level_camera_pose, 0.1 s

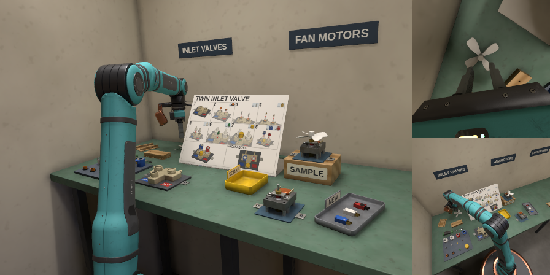R -143 338 1447, 0 100 0, 12 0 -99, 34. Camera 411, -2 24 97, 100 7 0
R464585612500600500512500401034

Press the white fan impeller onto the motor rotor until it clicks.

hold
